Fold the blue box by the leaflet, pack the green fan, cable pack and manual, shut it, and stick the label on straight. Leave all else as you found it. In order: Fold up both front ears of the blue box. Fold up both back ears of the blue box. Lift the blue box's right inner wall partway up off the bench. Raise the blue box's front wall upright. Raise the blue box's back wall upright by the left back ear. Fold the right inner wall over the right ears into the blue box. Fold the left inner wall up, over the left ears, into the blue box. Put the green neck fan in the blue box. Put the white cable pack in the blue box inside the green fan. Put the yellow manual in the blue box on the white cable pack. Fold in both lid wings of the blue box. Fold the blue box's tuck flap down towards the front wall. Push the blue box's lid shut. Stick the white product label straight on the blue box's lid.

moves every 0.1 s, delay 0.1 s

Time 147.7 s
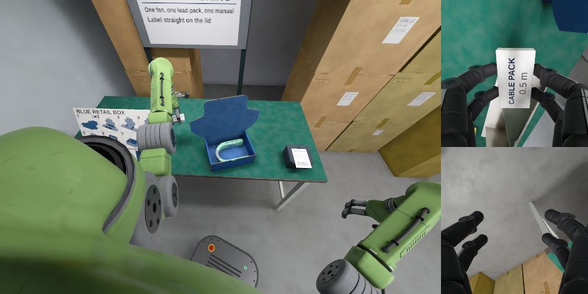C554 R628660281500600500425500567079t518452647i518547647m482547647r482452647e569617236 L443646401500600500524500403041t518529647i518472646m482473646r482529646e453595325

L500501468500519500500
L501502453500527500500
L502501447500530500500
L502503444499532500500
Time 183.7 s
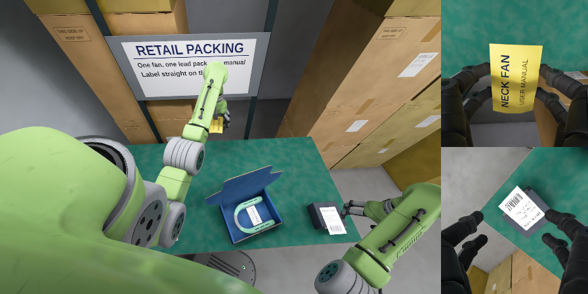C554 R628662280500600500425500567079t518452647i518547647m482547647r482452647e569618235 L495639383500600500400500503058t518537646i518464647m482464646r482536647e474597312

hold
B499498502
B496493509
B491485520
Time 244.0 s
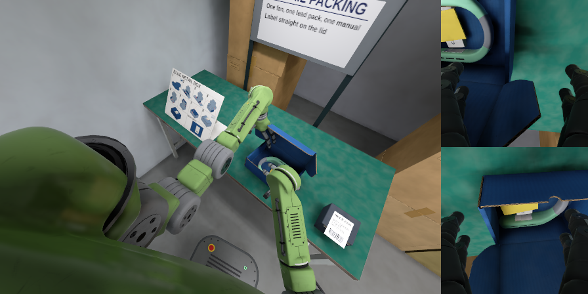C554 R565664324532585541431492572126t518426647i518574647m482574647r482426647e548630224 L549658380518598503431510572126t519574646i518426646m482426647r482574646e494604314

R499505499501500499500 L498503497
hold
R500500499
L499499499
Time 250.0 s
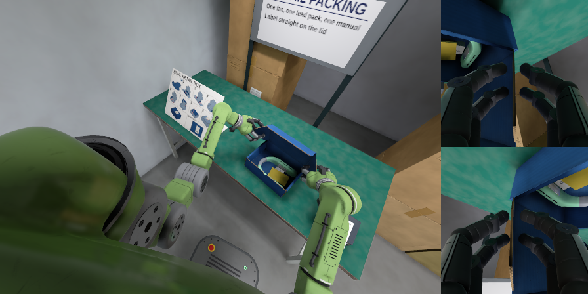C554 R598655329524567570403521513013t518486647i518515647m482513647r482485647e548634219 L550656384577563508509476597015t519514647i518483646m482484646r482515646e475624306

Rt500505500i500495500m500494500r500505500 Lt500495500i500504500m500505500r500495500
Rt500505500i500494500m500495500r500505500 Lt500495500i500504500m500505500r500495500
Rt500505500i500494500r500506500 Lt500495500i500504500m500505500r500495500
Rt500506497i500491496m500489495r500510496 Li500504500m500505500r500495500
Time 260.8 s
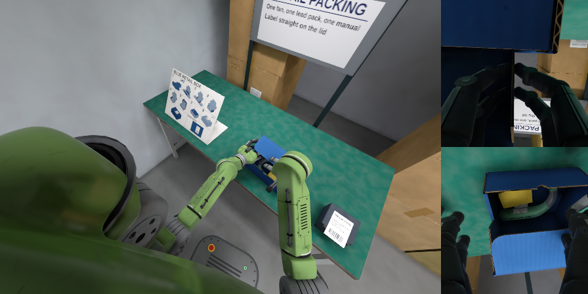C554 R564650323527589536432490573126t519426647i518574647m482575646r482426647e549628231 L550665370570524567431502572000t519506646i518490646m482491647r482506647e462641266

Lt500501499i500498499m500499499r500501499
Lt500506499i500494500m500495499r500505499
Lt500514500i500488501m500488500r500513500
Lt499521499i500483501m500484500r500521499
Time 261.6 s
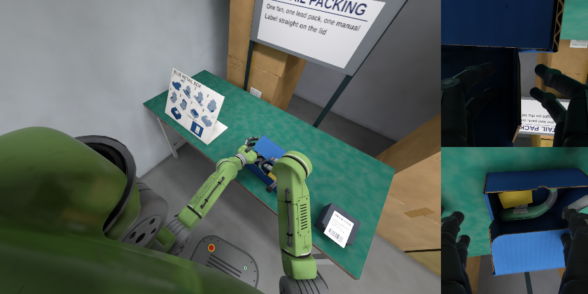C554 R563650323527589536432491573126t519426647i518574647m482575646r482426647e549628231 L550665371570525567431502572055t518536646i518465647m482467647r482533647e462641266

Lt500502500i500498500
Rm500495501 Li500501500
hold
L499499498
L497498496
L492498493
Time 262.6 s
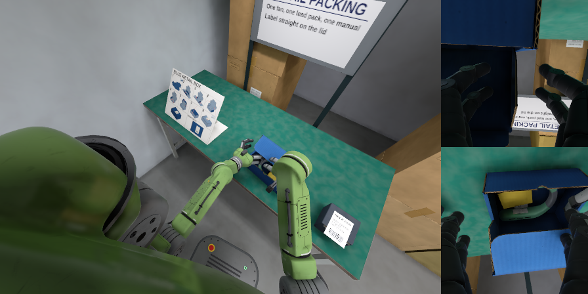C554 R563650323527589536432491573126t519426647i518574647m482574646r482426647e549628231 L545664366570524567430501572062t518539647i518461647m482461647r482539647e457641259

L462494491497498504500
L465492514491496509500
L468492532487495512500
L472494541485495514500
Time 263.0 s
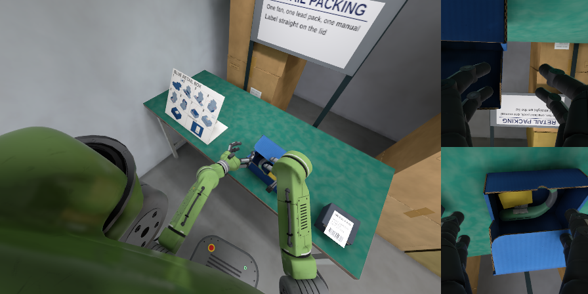C554 R564650323527589536432491573126t519426647i518574647m482574646r482426647e549628232 L529662360567528568429500570062t518539647i518461647m482461647r482539647e454639250

Rm500496503 L482492546482496516500
L494491546481498518500
L508490539482500517500
L517492529484501514500
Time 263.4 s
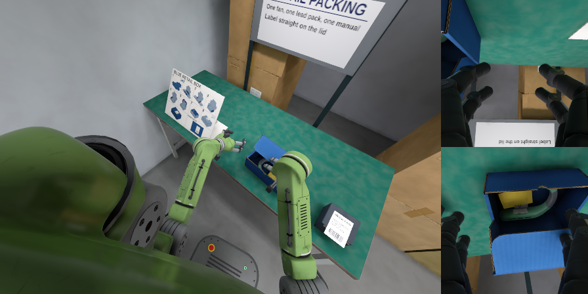C554 R564650323527589536432491573126t519426647i518574647m482574647r482426647e549628231 L520659379553559560425500566062t518539647i518461647m482461647r482539647e462636270

Rm500497501 L515494515490501509500
Rm500497500 L506497504
R500500498
Rm500498500
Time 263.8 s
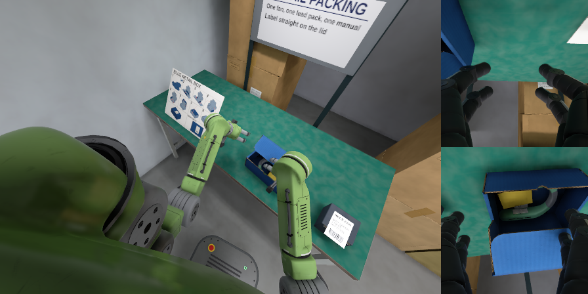C554 R563650322527589536432491573126t519426647i518574647m482573648r482426647e548628231 L524658386545574550425500567062t518539647i518461647m482461647r482539647e469631285

Rm500498500
hold
L501500500
L501500500
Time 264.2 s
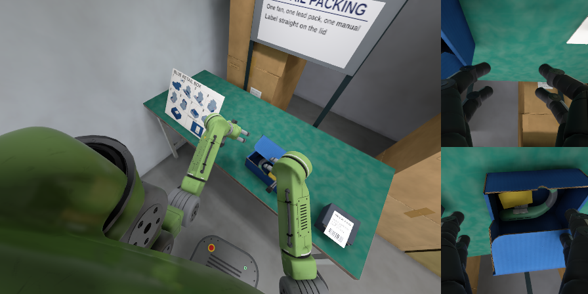C554 R563650323527589536432491573126t519426647i518574647m482574647r482426647e549628231 L524658387545574550425500567062t518539647i518461647m482461647r482539647e469631286

hold
hold
hold
L507498505496501503500t500505500i500495500m500494500r500506500
L514496512493502506500t500511500i500489500m500489500r500511500
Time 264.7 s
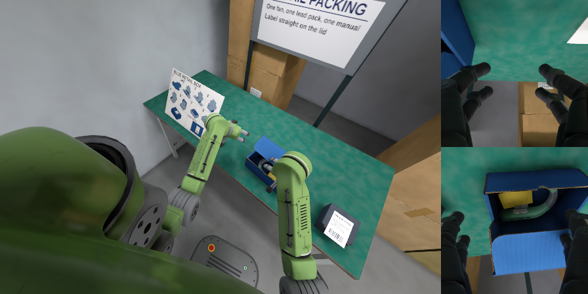C554 R563650323527589536432491573126t519426647i518574647m482574646r482426647e549628231 L524658387545574550425500567062t518539647i518461647m482461647r482539647e469631286

Rm500498502 L520493517491503508500t500516500i500484500m500484500r500516500
L521494517490503509500t500518500i500482500m500482500r500518500
L522493517489503509500t500517500i500481500m500481500r500519500
L522493517489503509500t500518500i500481500m500481500r500519500
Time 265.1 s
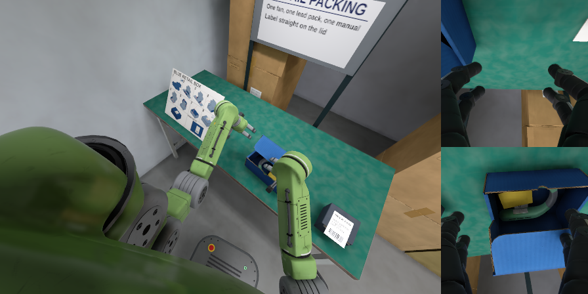C554 R563650323527589536432491573126t519426647i518574647m482574647r482426647e549628231 L531657393538584539428501569092t518554647i518446647m482447647r482553647e477623300

L521493518489503509500t500511500i500485499m500485499r500515499
L521494518490503509500t500508500
Rm500498500 L522493518490503509500t500504500r500503500
L522493517490503509500m500499500
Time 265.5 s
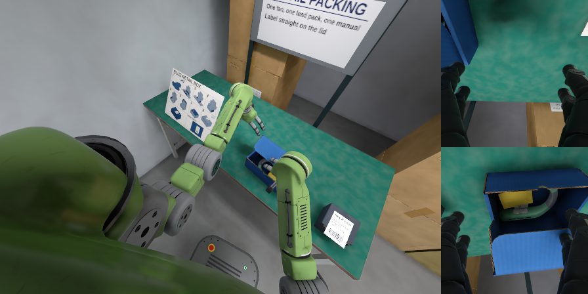C554 R563650322527589536432491573126t519426647i518574647m482574647r482426647e549628231 L538655399529592525430503572126t518571647i518427647m482428647r482572647e487609317

L521493512491503507500
L520494507493502505500
L519495500495502504500
Re500499502 L520496488497501503500e516484505
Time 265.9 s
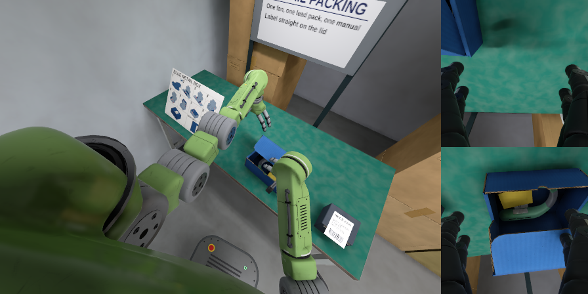C554 R563650322527589536432491573126t519426647i518574647m482574647r482426647e548628230 L547654404519598510433505574126t518575647i518426646m482426646r482574647e498588331

L520498477498500501500e511507490
Re500502503 L519501472498500499500e507518484
L519500472
Rm500498501 L519503471499500499500
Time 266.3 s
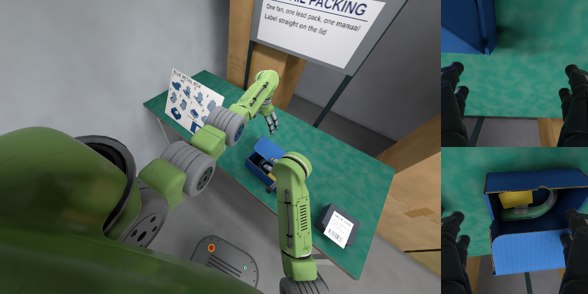C554 R563651322527589536432491573126t519426647i518574647m482574646r482426647e548629230 L555654399516599505434507575126t518575647i518426646m482426646r482574647e503587330

L519502472499500499500
L518503472
L515503475499500499500
L510503480
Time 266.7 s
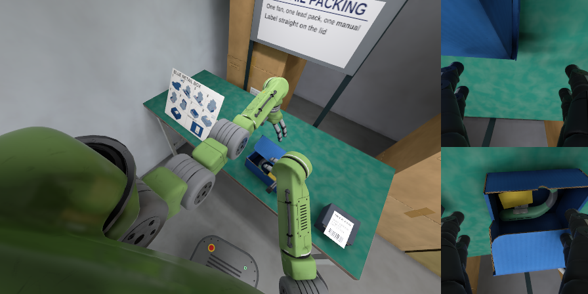C554 R563650322527589536432491573126t519426647i518574647m482574646r482426647e548629231 L563654388517598504434509575126t518574647i518426646m482426646r482574647e506593323

L504504485499500499500
L497505490
L494506493
L495503496
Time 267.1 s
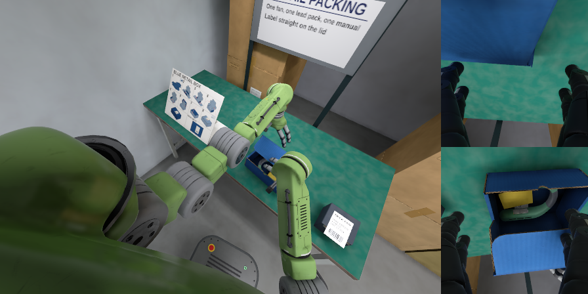C554 R563650322527589536432491573126t519426647i518574647m482574646r482426647e548629231 L567657380518598503434510574126t518574647i518426646m482426646r482574647e505597319

hold
L499499499
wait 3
L499499499
hold
L499499499
Rm500497501
hold
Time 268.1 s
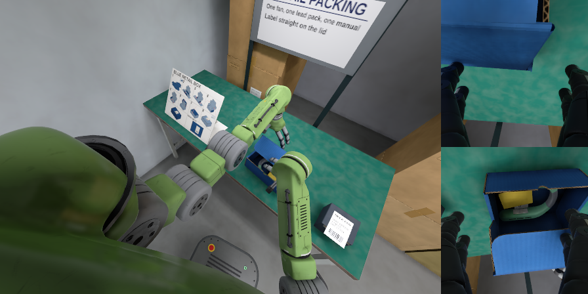C554 R563650322527589536432491573126t519426647i518574647m482574647r482426647e548629231 L565657379518598503434510574126t518574647i518426646m482426646r482574647e505599318

hold
R499503499500501499500 L497501497
R499507499501502498500 L493505494
R499513499 L492506493500499500500
R500517500501501498500 L493506493
R501518501501501498500m500498501 L495505494
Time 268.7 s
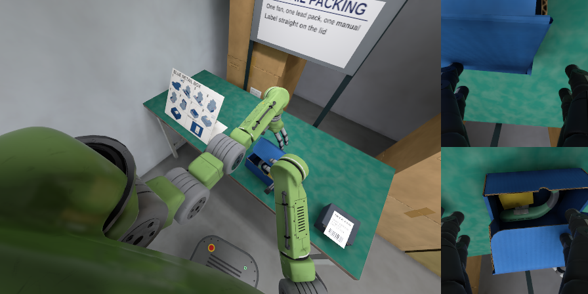C554 R563653322528589537433491574126t519426647i518574647m482574647r482426647e548630229 L564659378519598503433510574126t518574647i518425646m482426646r482574647e503601316

R503517502502501498500 L496505495i500501501
R504515503502501498500 L496504496
R504513503502501498500 L496504496
R504511504501501498500 L496505496
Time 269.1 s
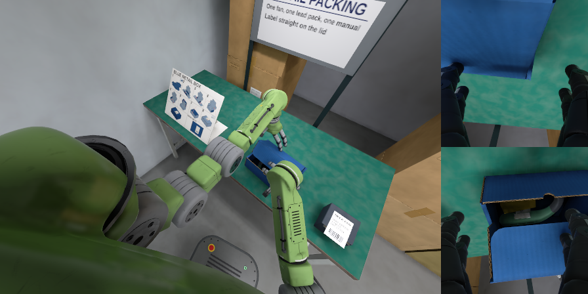C554 R564660323531587539433491574126t519426647i518574647m482574647r482426647e548633227 L562660377519598503433511573126t518575647i518426647m482426646r482574647e502603315

R504510503501501498500 L496505496i500501500
R502509502502501498500 L496505496
R500509500502501498500 L496505496
R500506500 L497504496
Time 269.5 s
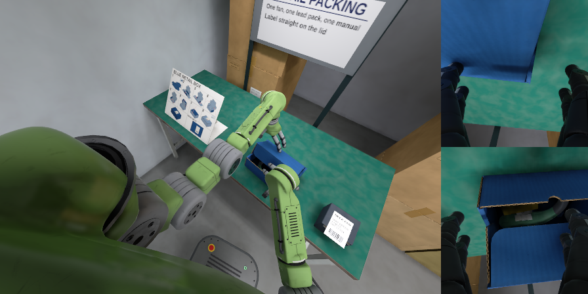C554 R565664324533585540433491573126t519426647i518574647m482574647r482426647e548634225 L561661376519598503433511573126t518575647i518425646m482426646r482574647e501604314

hold
hold
R500500500 L498502498
R498504498 L497504497i500502501
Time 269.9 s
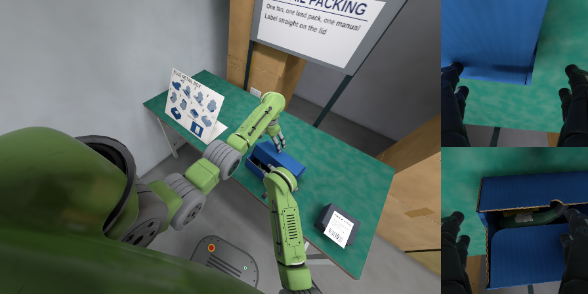C554 R565666324534585541432491573126t519426647i518574647m482574647r482426647e548635224 L561662375519598503433511573126t518575647i518425646m482426646r482574647e500605314

R496508496500502500500 L496506496
R496510495 L496507495
R496510495 L496508495
R496510495501501499500 L496508495
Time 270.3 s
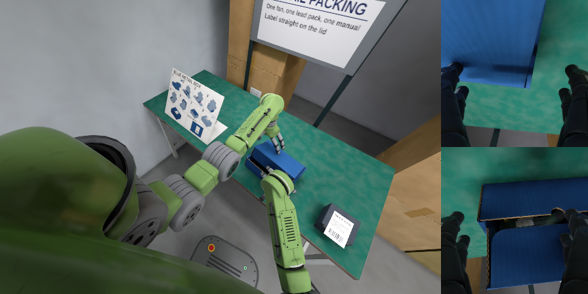C554 R564669323534585541433491574126t519426647i518574647m482574647r482426647e548635223 L560663375519598503433511573126t518575647i518425646m482426646r482574647e500606313

R496508496502501499500 L496508495i500503501
R495504495 L497507496
R493498493 L497506496
R488490484m500499500 L496506496
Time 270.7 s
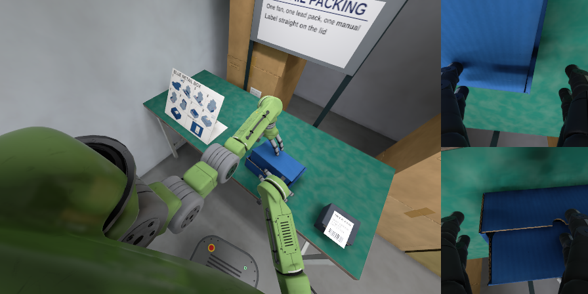C554 R562673321535584542433491574126t519426647i518574647m482573647r482426647e549636220 L559666374519598503433511573126t518575647i518425646m482426646r482574647e499607312

R484483475 L495507495501502501500
R489480471m500501500 L495508494
R498481475 L494510493i500504502
R501487485m500501500 L493511493
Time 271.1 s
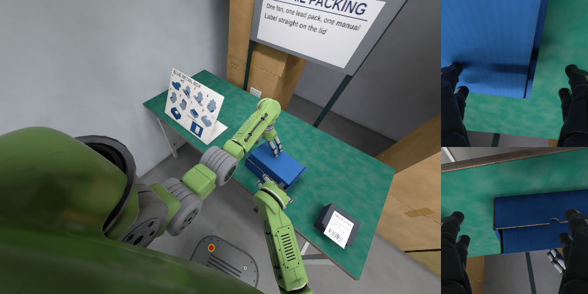C554 R557666312536583542434491574126t519426647i518574647m482573647r482426647e550634213 L558668373519598503433511573126t518575647i518425646m482426646r482574647e498609311

L494512495i500504502
L495513496i500505502
L496511497
L496509496
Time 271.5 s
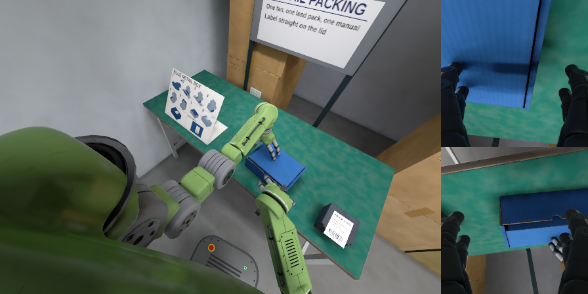C554 R558664309535584542434491574126t519426647i518574647m482573647r482426647e551633211 L556672371519598503433511574126t518575647i518425646m482426646r482574647e496612310

L497507496i500506502
L498504497
hold
hold
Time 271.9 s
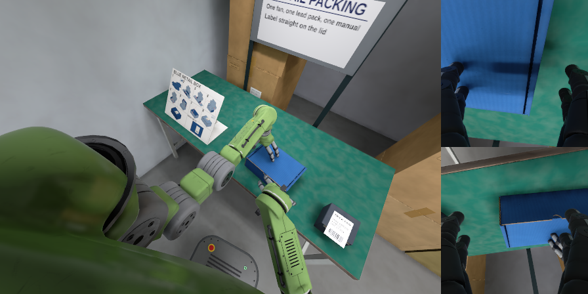C554 R558664309536584542434491574126t519426647i518574647m482573647r482426647e551633211 L556674371519598503433511574126t518575647i518426647m482426646r482574647e496613309

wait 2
R502498501501500501500t500503500i500497500m500498500r500503500 L499497499t500497500i500506501m500503500r500497500
R503496504503500502500t500508500i500492500m500492500r500509500 L498492499t500491500i500510500m500509500r500492500
R505494506504500503500t500511500i500489500m500489500r500512500 L499486499t500488500i500512500m500512500r500489500
R505494507504500504500t500510499i500490499m500490499r500511499 L498481499t500490499i500510499m500512500r500489499
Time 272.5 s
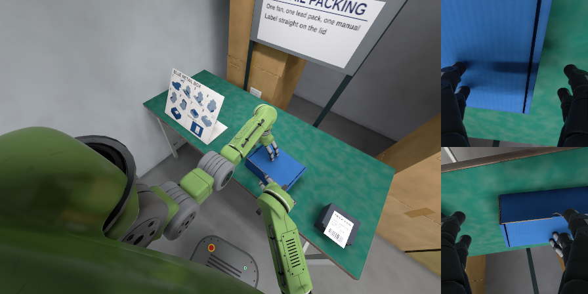C554 R559663310534583543434489574125t519429647i518571647m482571647r482429647e551633210 L555673370519598502434511574124t518571647i518431647m482429647r482571647e495613309

R506493508505501505500t500508499i500490499m500491499r500510499 L493478500500501500500t500492500i500511500m500511500r500490500
R507491509506501506500t500506499i500490499m500490499r500511499 L485479500500500501500t500494500i500511500m500512500r500489500
R509490511507501507500t500505500i500489500m500489500r500512500 L478484501500500502500t500495500i500512500m500512500r500488500
R510490513507500508500t500506500i500488500m500488500r500513500e498500501 L472490501499499502500t500494500i500511500m500512500r500489500e489504499
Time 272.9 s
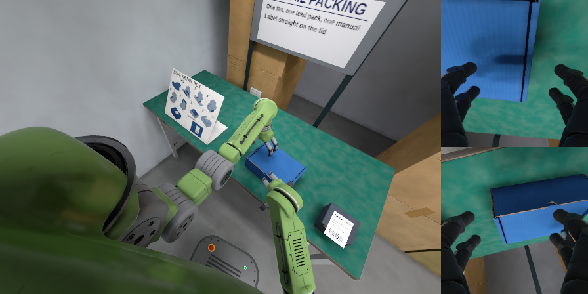C554 R561661314529582549436479574100t519441646i518557647m482557647r482444646e550633211 L553665371518598503434510574098t518559647i518445647m482444647r482557647e494611308

R510489513508500508500t500507500i500487500m500488500r500513500 L470494502499499502500t500493500i500511500m500512500r500489500
R510489514508501508500t500508500i500488500m500488500r500512500 L470496502499499502500t500492500i500512500m500512500r500488500
R510489514508501508500t500508500i500488500m500488500r500512500 L470497501499499502500t500491500i500512500m500512500r500488500
R511490514508501509500t500509500i500488500m500488500r500512500 L470496501499499502500t500491500i500512500m500512500r500488500
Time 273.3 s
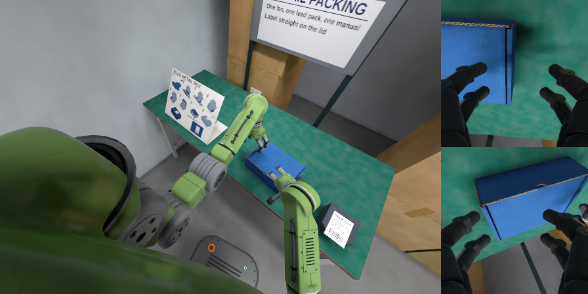C554 R566656320520580557440464571078t519449646i518543646m482544647r482458646e548633212 L541662372516599502433509573077t518551647i518458647m482458647r482544647e489612307

R511490514508501509500t500509500i500488500m500488500r500512500 L470496502500499502500t500491500i500512500m500512500r500488500
R511491515509501509500t500509500i500488500m500488500r500512500 L470496502500499503500t500491500i500512500m500512500r500488500
R511492515509501509500t500511500i500488500m500488500r500512500 L470496501500498503500t500489500i500513500m500512500r500488500
R512493515509501509500t500512500i500488500m500488500r500510500 L470496501t500488500i500507500m500507500r500488500
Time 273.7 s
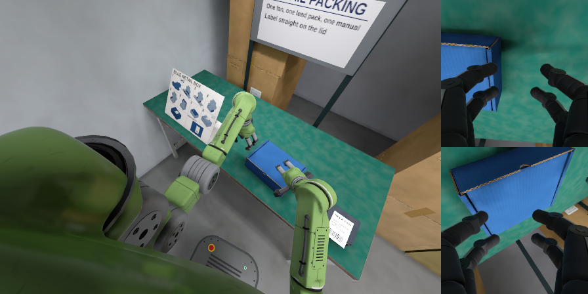C554 R569653326512576564445451568057t519459646i518531647m482532647r482470646e548634215 L530661373514599502432508572055t518541647i518470647m482470647r482532647e483613305

R512494515509501509500t500512500i500495500m500495500r500505500 L470497501499499502500t500488500i500506500m500505500r500494500
R512495515509501509500t500512500i500495500m500495500r500504500 L470496501499499502500t500487500i500504500m500504500r500495500
R512497515509501509500t500511500r500502500 L471496502499499502500t500496498i500507498m500507498r500494498
R513498516509501509500t500507498i500486496m500485496r500514496 L470497502499499502500t500486495i500523491m500523491r500477491
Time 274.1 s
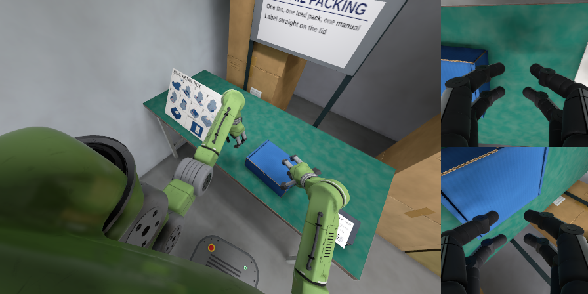C554 R574650333503568574453436561032t518472646i518520647m482521647r482480646e548634219 L518659373511599502430506571032t518527647i518479647m482479647r482520647e478614304

R513499516509501509500t500501500i500499500m500499500r500501500 L470496502500499503500t500496500i500501500m500501500r500499500
R512500515509501510500t500503500i500495499m500495499r500504499 L470496501500498503500t500490497i500510496m500510496r500490496
R512503515509501510500t500514496i500484493m500484493r500515493 L470496501t500502502i500488504m500489504r500511504
R512504515510501509500t500500501i500504501m500504501r500496501 L470496501499499502500
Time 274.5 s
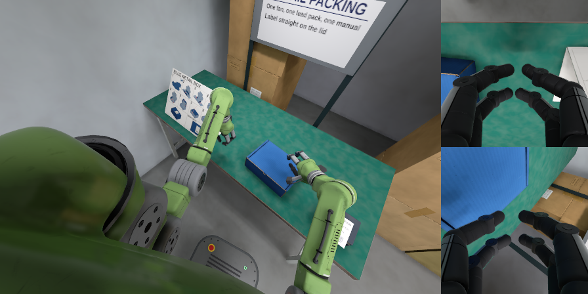C554 R580649341495557582465422552018t519480646i518514646m482514646r482486645e550636223 L504658375507600502428504570010t518516645i518490644m482490644r482510644e474613303

R512505516510501509500t500498501 L470496501499499502500
R512505516509501509500 L471496501499499502500
R512505515509501509500 L470497501500499503500
R512505514509501509500 L470496501500499503500
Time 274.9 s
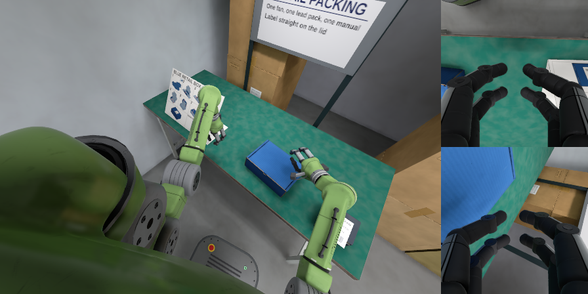C554 R585651348489544589477412541017t519483646i518516646m482516646r482484646e553637227 L492656375505600500427503568019t518518646i518482646m482483646r482517646e470613303

R511505513508501508500 L471496501500498502500
R509504512507501507500 L473496501500498502500
R508503510506501506500 L475497501
R506503508505501506500 L478497500499500502500
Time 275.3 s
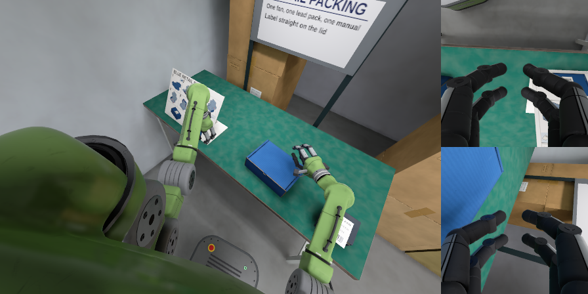C554 R589653354486533593487406532020t519482646i518518646m482518647r482483646e556639231 L481655376503600501426501567020t518518646i518482646m482482646r482518647e466612302

R505502506504500505500e503500504 L483497500e496502503
R505502505503500504500 L487498500500499501500
R503501503502500502500 L492499499
hold
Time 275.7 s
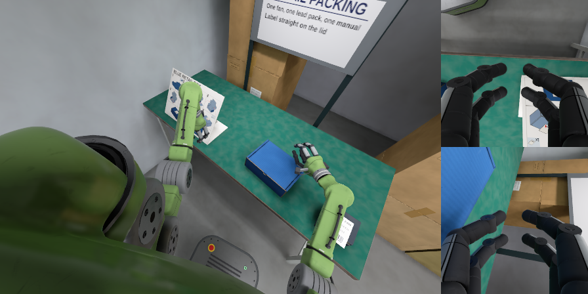C554 R592654357484525595495403525020t519482646i518518647m482518647r482483646e558639234 L472654377501600500425501566020t518518646i518482646m482482646r482518647e464613303

hold
R500499498
hold
hold
B499501498
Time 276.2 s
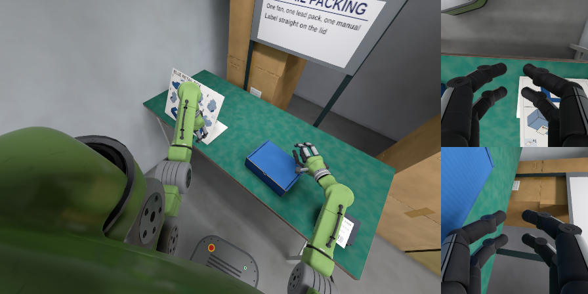C554 R592654358484524596496403524020t519482646i518518647m482518647r482483646e558639234 L471654377500600500425500566020t518518646i518482646m482482646r482518647e464613303

B498505491
L500499499 B495510480
B493516468
B490521458
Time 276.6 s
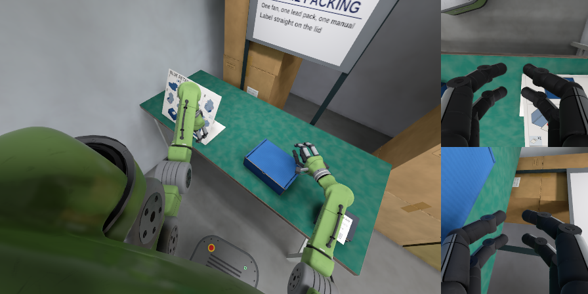C554 R592654358484524596496403524020t519482646i518518647m482518647r482483646e558639235 L471654377500600500425500566020t518518646i518482646m482482646r482518647e463613302

B488525449
B486529441
B485534434
B485537428
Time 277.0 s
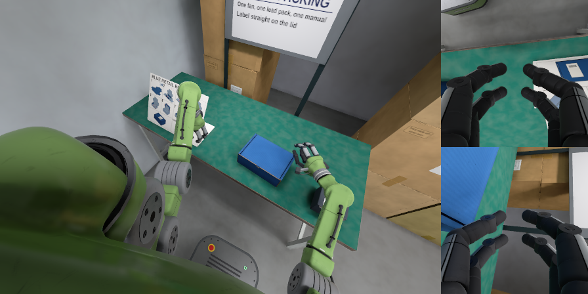C554 R592654358484524596496403524020t519482646i518518647m482518647r482483646e560639236 L471654377500600500425500566020t518518646i518482646m482482646r482518647e464613302

B484539422
B483541418
B482542417
B482543415
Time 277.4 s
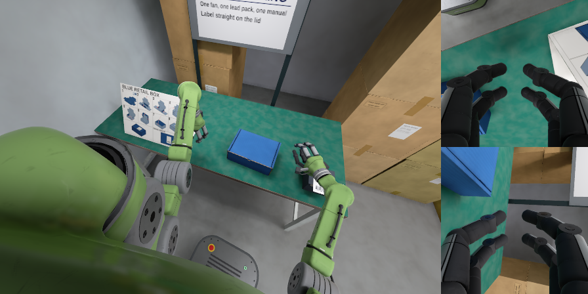C554 R592654358484524596496403524020t519482646i518518647m482518647r482483646e560639236 L471654377500600500425500566020t518518646i518482646m482482646r482518647e464613302

L499499499 B482542416
B483541419
B484539423
B485536428
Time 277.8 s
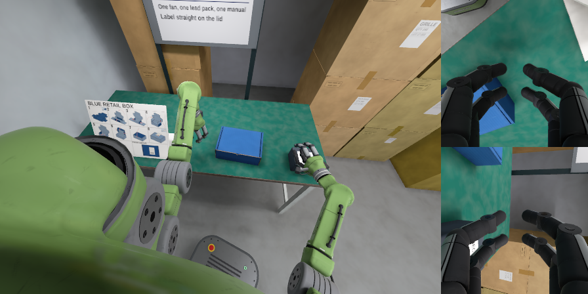C554 R592654358484524596496403524020t519482646i518518647m482518647r482483646e559639235 L471654377500600500425500566020t518518646i518482646m482482646r482518647e464613304

B486533435
B487529442
B488524451
B490519460
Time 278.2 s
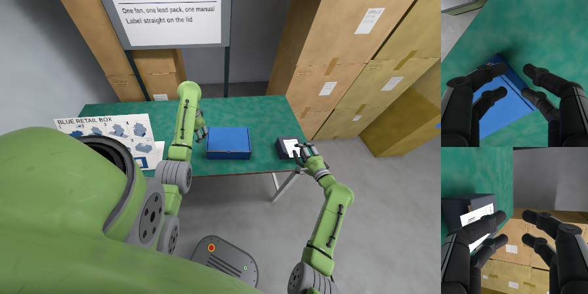C554 R593654358484524596496403524020t519482646i518518647m482518647r482483646e559639234 L472654377500600500425500566020t518518646i518482646m482482646r482518647e465612303

B493515471
B496509482
R501500500
hold
